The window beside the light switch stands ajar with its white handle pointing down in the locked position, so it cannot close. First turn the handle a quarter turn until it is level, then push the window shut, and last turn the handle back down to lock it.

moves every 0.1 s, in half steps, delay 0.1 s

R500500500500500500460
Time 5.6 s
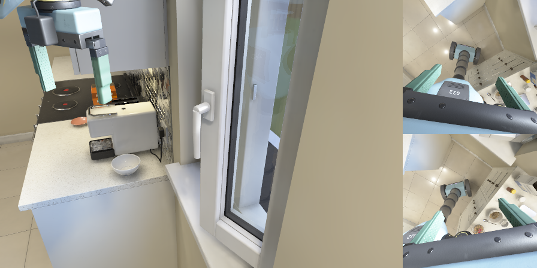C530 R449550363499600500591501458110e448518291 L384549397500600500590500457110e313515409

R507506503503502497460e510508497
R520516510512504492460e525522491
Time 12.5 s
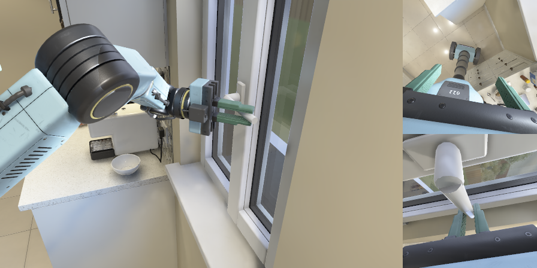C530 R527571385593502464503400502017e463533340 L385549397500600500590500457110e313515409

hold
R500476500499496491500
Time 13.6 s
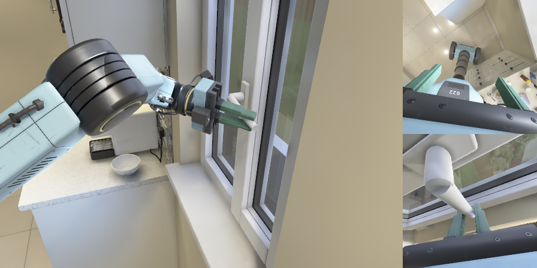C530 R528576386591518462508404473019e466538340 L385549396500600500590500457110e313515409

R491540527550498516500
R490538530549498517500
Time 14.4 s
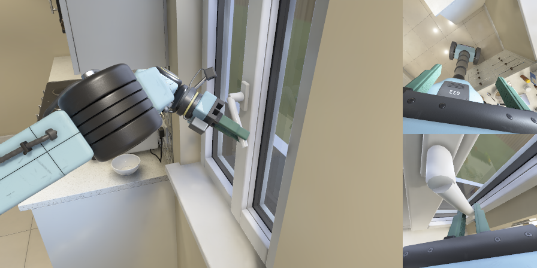C530 R526589392585548480520434428018e472543333 L385549396500600500590500457110e313515409

R484516552548494515500
R483512553549494513500
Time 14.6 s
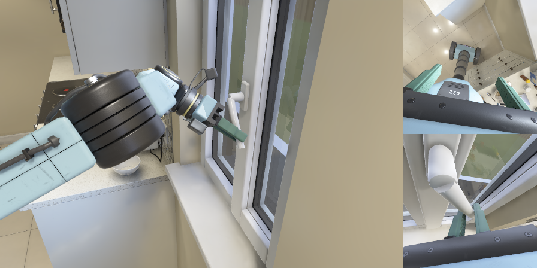C530 R524592396582555488523448418017e473544331 L385549396500600500590500457110e313515409

R483508553549494513500e518526477
R483502553549492513500e517526472
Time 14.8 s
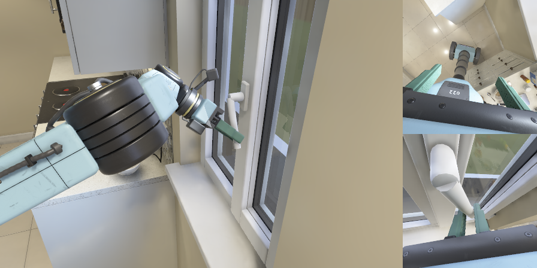C530 R523594400580560496525461411017e474545330 L385549396500600500590500457110e313515409

R483498553549492511500e514520475
R483496553549494511500e511516477
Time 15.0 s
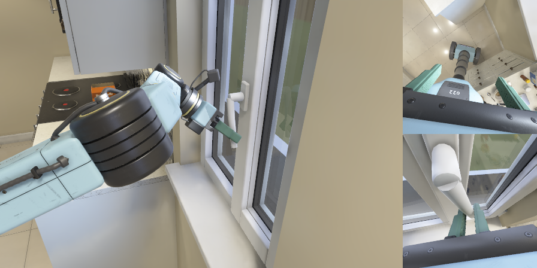C530 R522595403577564505527475407017e476548328 L385549396500600500590500457110e313515409

R483492553550494509500e511518477
R485490548543494506500e508514480
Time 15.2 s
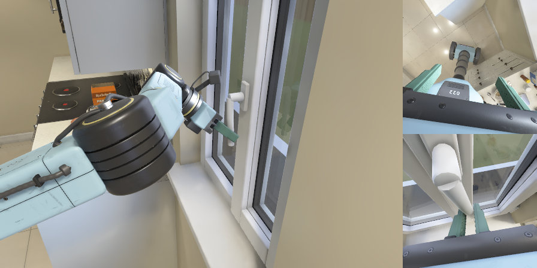C530 R521596406574566514527490404017e477550326 L385549396500600500590500457110e313515409

R488486540533492504500e506510485
R492486531523492501500e504506489
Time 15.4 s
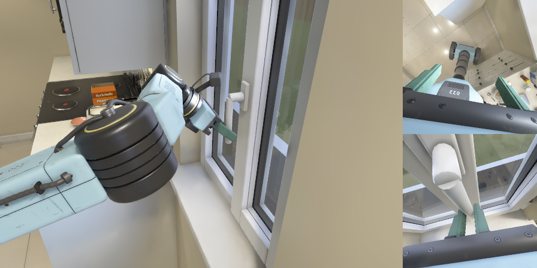C530 R520596409572566521527501404017e477551324 L385549396500600500590500457110e313515409

Re503504493
hold
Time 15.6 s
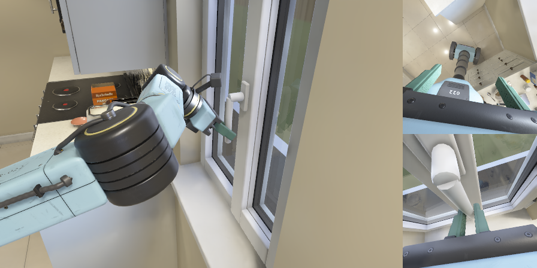C530 R520596409571566522528503404017e478551324 L385549396500600500590500457110e313515409

hold
R498500527516494498533
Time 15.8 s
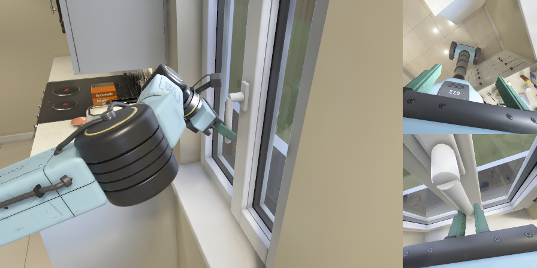C530 R520596409571566522528503404017e478551324 L385549396500600500590500457110e313515409

hold
R497500525
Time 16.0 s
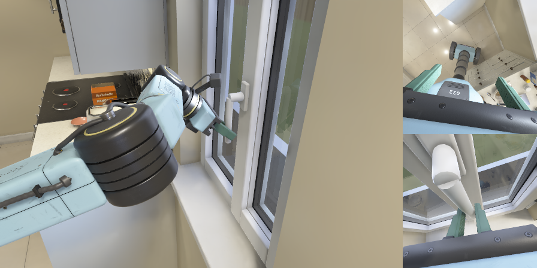C530 R520595410572565525528505404028e478551324 L384549396500600500590500457110e313515409

R500504511
R500504500504498501500
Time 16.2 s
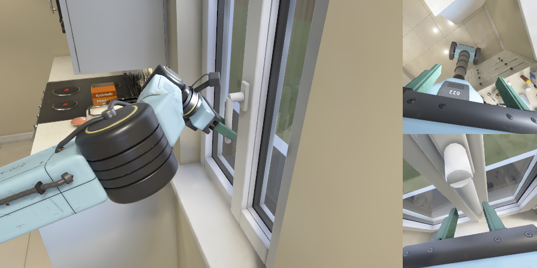C530 R519595413572564527529507405050e478552324 L384549398500600500590500457110e313515409

hold
R494498498
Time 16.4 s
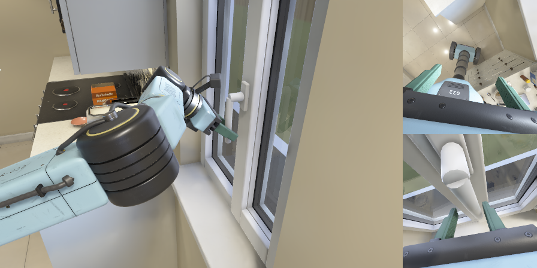C530 R520595412571564528530508405050e478552323 L385549397500600500590500457110e313515409

R477482493498500499500
R456462480496498499500
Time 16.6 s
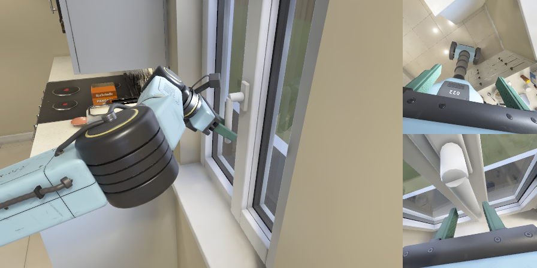C530 R519595412571564528530508405050e478552323 L384549397500600500590500457110e313515409

R435444470494498498500
R424436463494498498500
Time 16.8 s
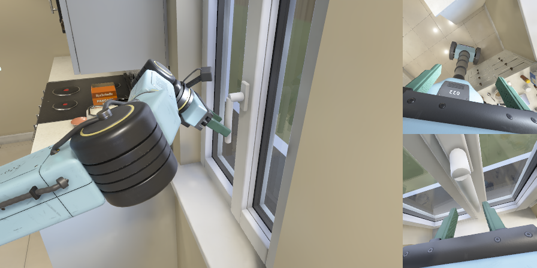C530 R513590410572564528531507405050e477550321 L385549397500600500590500457110e313515409

R422434464493498497500
R423438465492498499500
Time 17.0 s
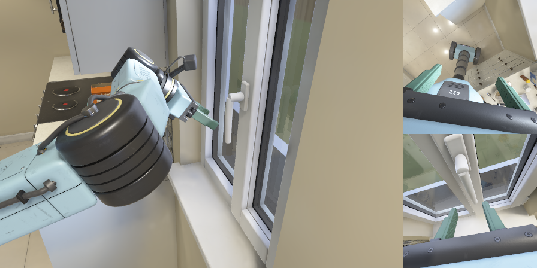C530 R504583406572564527532505405050e476547318 L384549397500600500590500457110e313515409

R436446470494500500500e487474490
R451456476496500499500
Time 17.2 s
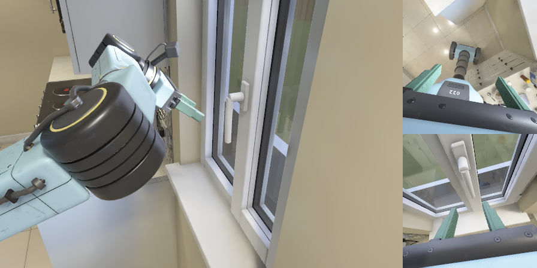C530 R498578403572564526533502405050e475543316 L384549397500600500590500457110e313515409

R473476487496500499500
R491492496
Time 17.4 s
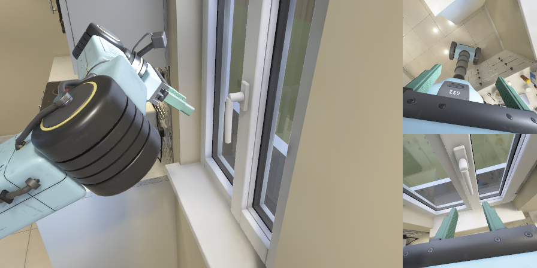C530 R492572400573564526533501406050e473541315 L384549397500600500590500457110e313515409

hold
hold
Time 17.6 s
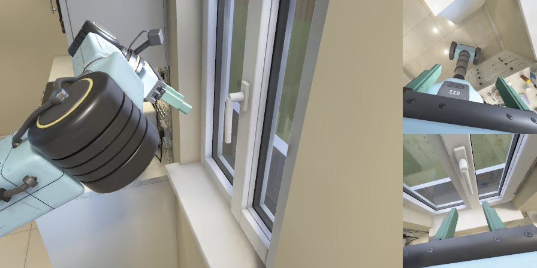C530 R491571400573564525533500406050e473540315 L384549397500600500590500457110e313515409

hold
hold
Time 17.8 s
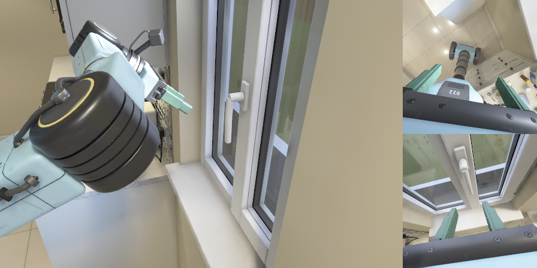C530 R492572400573564525533500405050e473540315 L385549397500600500590500457110e313515409

hold
hold
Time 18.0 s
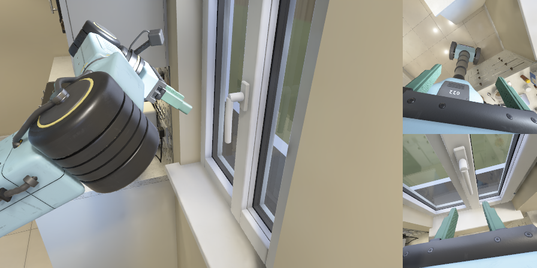C530 R492571400573564525533500405050e473540315 L384549397500600500590500457110e313515409

hold
hold
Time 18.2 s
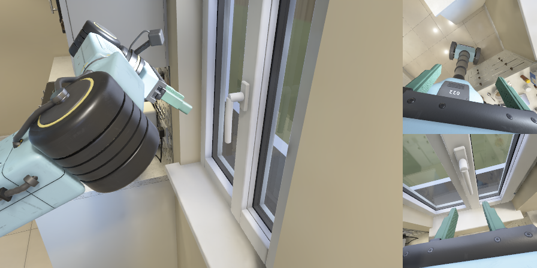C530 R492572400573564525533500405050e473540315 L384549397500600500590500457110e313515409

hold
hold
